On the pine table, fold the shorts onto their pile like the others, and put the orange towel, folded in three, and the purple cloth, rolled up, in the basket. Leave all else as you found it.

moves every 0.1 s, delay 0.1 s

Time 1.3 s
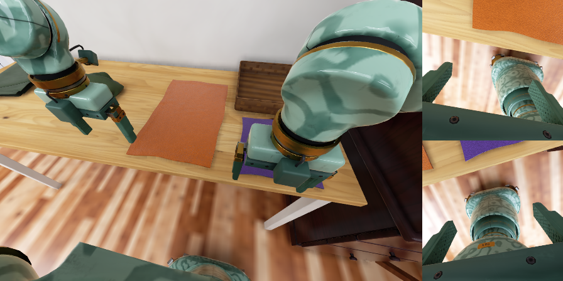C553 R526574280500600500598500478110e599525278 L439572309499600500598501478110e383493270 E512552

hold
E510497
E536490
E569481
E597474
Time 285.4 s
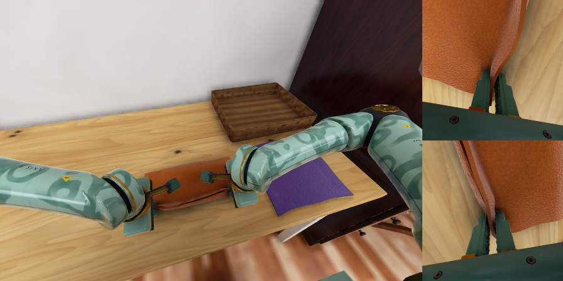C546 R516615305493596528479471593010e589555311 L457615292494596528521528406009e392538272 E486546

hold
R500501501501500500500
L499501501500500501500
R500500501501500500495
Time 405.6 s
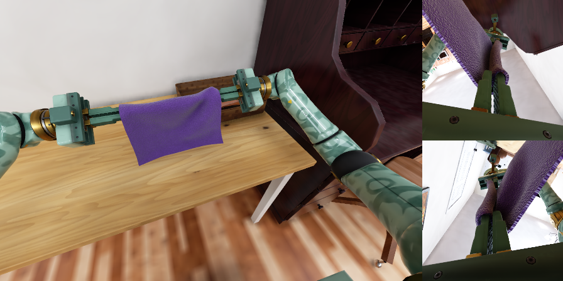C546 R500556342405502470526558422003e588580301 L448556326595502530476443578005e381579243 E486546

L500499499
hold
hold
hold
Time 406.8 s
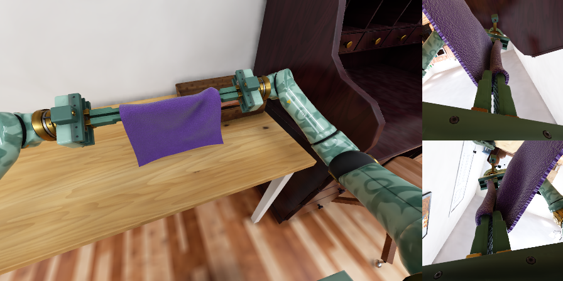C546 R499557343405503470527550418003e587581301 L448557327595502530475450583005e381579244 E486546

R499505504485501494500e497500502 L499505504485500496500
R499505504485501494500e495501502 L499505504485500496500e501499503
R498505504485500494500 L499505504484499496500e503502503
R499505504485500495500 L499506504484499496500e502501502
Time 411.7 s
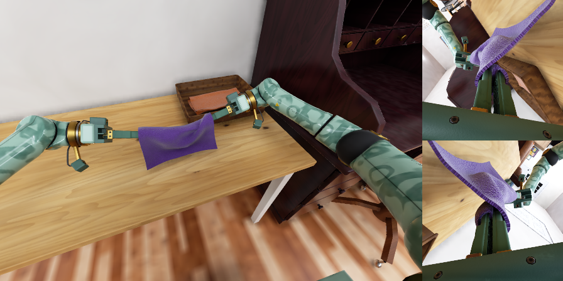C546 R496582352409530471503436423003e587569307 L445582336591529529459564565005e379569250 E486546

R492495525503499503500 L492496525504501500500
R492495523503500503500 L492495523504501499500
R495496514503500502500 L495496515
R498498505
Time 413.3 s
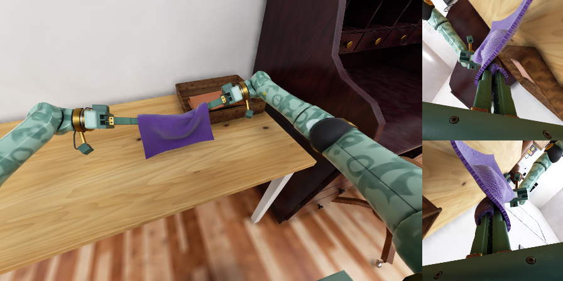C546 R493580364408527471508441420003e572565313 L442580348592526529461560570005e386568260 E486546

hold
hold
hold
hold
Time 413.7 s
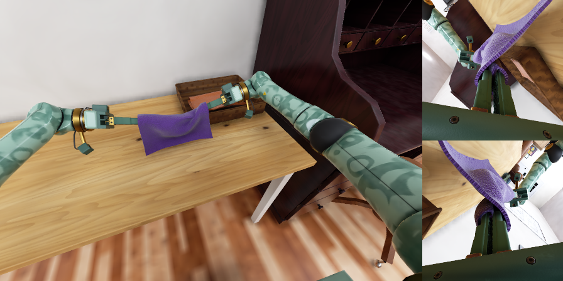C546 R493580364408527471508441420003e572565313 L442580348592526529461560570005e386568260 E486546

hold
hold
hold
hold
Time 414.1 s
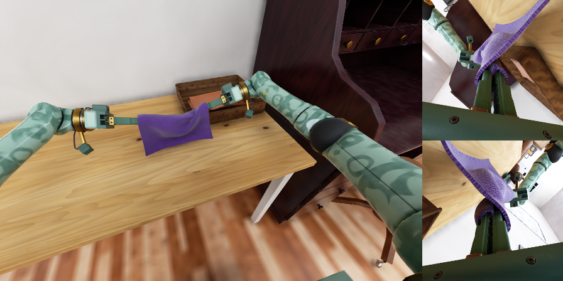C546 R493580364408527471508441420003e572565313 L442580348592526529461560570005e386568260 E486546

hold
hold
hold
hold
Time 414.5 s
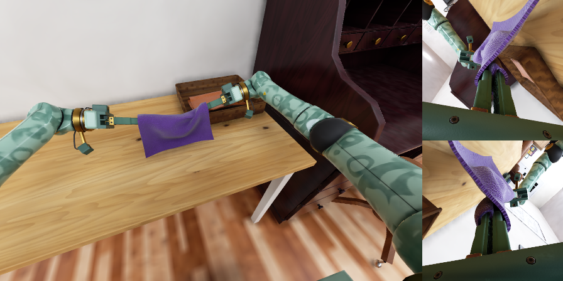C546 R493580364408527471508441420003e572565313 L442580348592526529461560570005e386568260 E486546

hold
hold
hold
hold
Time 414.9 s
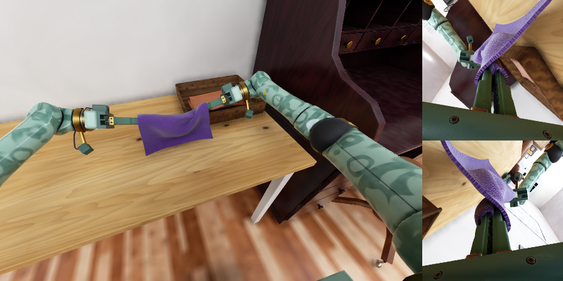C546 R493580364408527471508441420003e572565313 L442580348592526529461560570005e386568260 E486546

hold
hold
hold
hold
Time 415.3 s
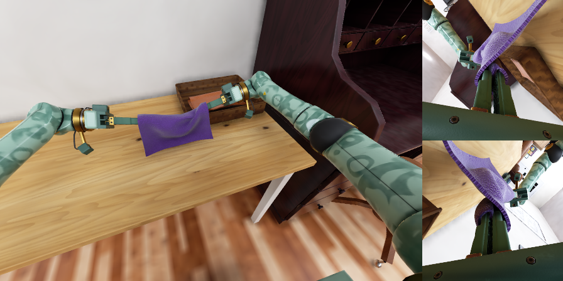C546 R493580364408527471508441420003e572565313 L442580348592526529461560570005e386568260 E486546

R502499497 L501500497
R506499483 L505499483
R509500473 L508499473
R503500492 L503500491
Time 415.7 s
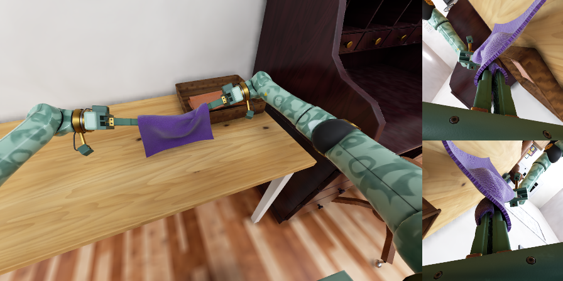C546 R493580362408527471507441420003e576566312 L443580345592526529461560570005e385569257 E486546

R495504516 L495504516
R498518504498500498500 L499517505497500501500
R508529474497501495500 L508529475495499502500
R515532455495502493500 L514532455492497503500e480508465
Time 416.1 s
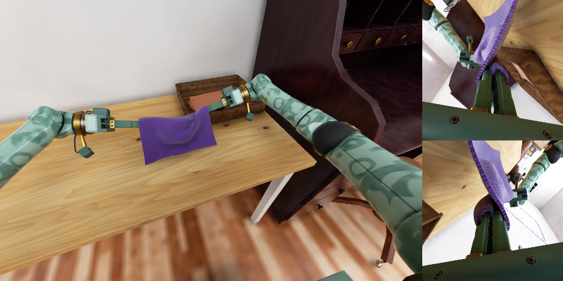C547 R494584361408528471507439421003e576568311 L443584344592527529460561569005e385569256 E486546

R515534454493503491500 L514534454490497503500e481503466
R514535458491504490500 L513535459487496503500e484500471
R513532460491504489500 L513531461486496504500
R512525463492504490500e529494486 L512523465488496504500
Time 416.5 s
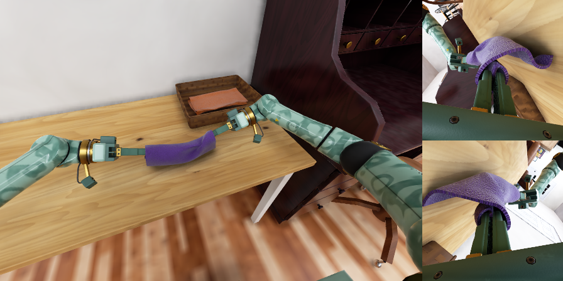C546 R499598344411536472496432427003e593575302 L448598327589535529454568557005e377572243 E486546

R510518470493503491500e524485492 L510517471490497503500
R507511479495503493500e517482497 L507511479492498502500
R505506486496502495500e511483500 L504506486494498502500
R503503492e505490501 L502502492
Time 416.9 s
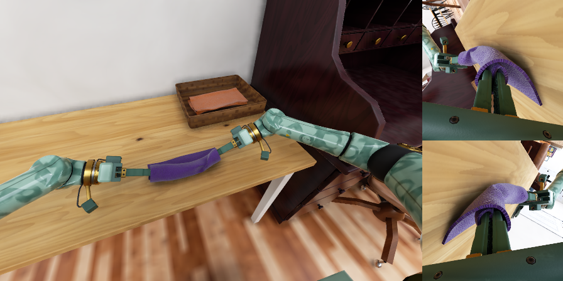C546 R503606331414544473483427434003e603570297 L452606315586544527448573544005e373567238 E486546

hold
R500499500499501500500
hold
hold
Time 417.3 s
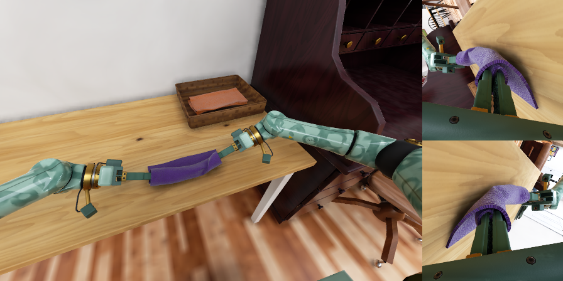C546 R504607329415545473481426436003e605568298 L453607313585545527447574541005e372564238 E486546

R500503496498502495500 L502503497495498503500
R500506493496504490500 L503506494490496505500
R501507493495505487500 L502507492488495507500
R502507494495505488500 L500508492489495507500
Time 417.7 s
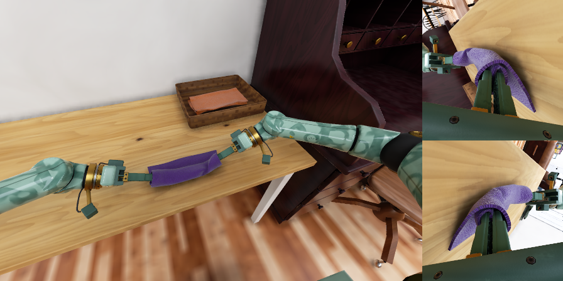C546 R503608328417550474474425439003e605561300 L454608312583550526444575535005e371556241 E486546

R503505496497503492500 L499506495493497505500
L499503498497499503500
R501500499499500499500
hold
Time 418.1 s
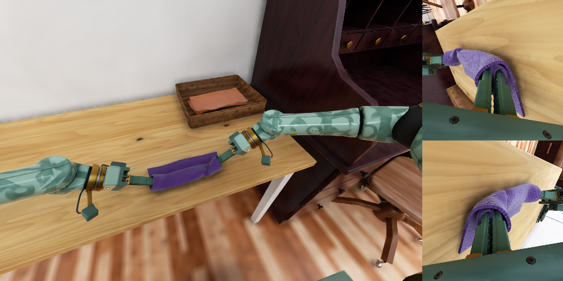C546 R504610327422558476463426444003e603549304 L454610311578558525437574524005e372544247 E486546

hold
R500500500500500500510 L500499499500500500507
R500500500500500500509
hold
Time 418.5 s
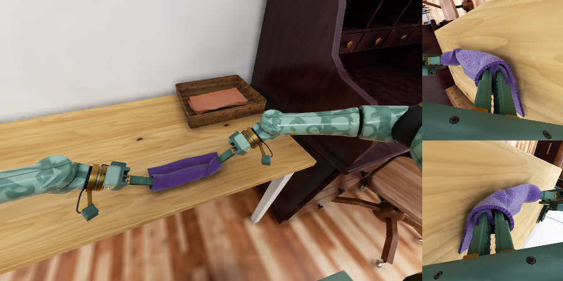C546 R504610327422558475463426444012e603549304 L454610311577558525437574524011e372543247 E486546

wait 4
R503499500 L497499499
R506498501 L494498498
R508497502 L492497497
R509496502 L492496497
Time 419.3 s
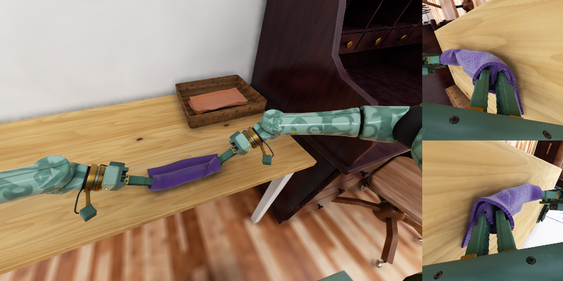C546 R506610327422558475463426444012e604549303 L452610310577558525437574524012e372543246 E486546

R510496503 L491496496
R511496503 L489496496
R512495504e506494496 L488496496
R513495504 L487495496
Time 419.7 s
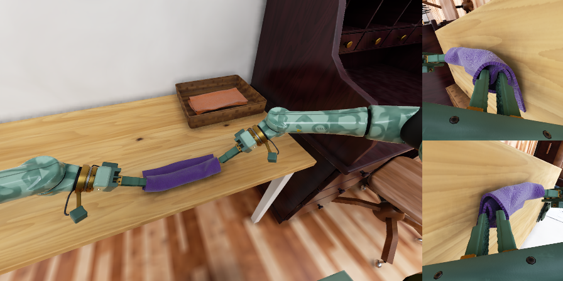C546 R510609328422558475463426444012e606549302 L448609309578558525437574524012e370543243 E486546

R514495504 L486495495
R514495504 L486495495
R509496502 L491497497
hold
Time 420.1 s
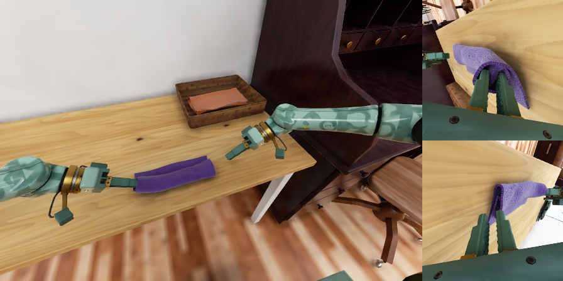C546 R515607330422558475463426444012e609547300 L442607307578558525437574524012e368542238 E486546

hold
R500500500
L500499499
R499497499507494499503
R496493499518484499500
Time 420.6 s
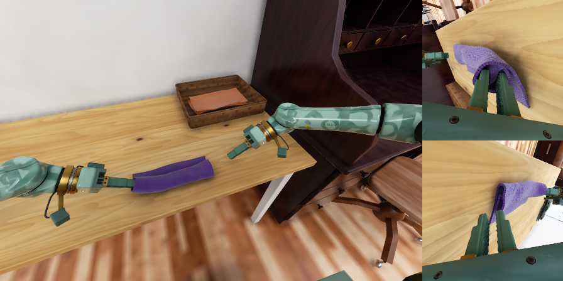C546 R516607331422558475463426444012e609547300 L442607307578558525437574524012e368542237 E486546

R494490499526477499494
R494490500528474499500
R494489500529473498500
R494490501529474498500
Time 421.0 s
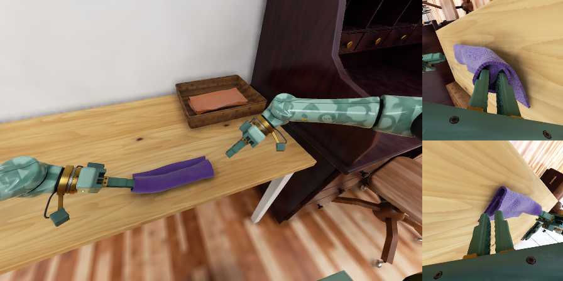C546 R514603331431567474483449415008e607544302 L442606307578558525437574524012e368542237 E486546

R494489501529474499500
R494489501529474499500e493489505
R493490501526473499503e491489506
R491494500521472497503
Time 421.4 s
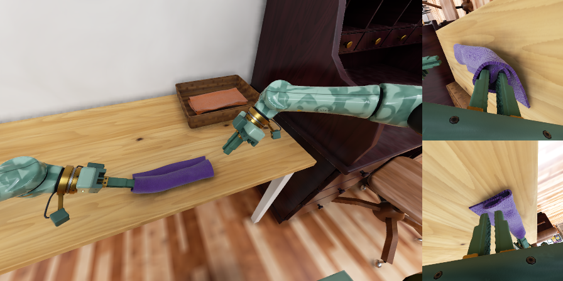C546 R512599332442579480518489402008e604540304 L442606307578558525437574524012e368542237 E486546

R490497499517471496496
R490498499516471496500
R491498499516471497500
R491497499516471497500
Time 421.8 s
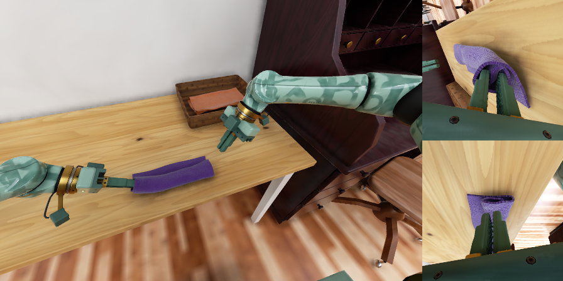C546 R508597332455587481557512419004e597538308 L442606307578558525437574524012e368542237 E486546

R490497500516471496500
R490497500516471496500
R490497500516471497500
R490497500517471497500
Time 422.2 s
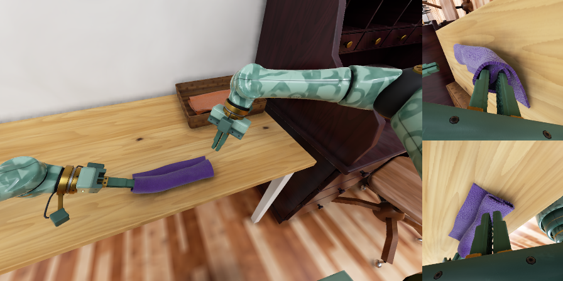C546 R504596332467593485586523455004e589536312 L442606307578558525437574524012e368542237 E486546

R490499501515470497500
R489501500511469497500
R489503499507469496500
R489503499507468496500
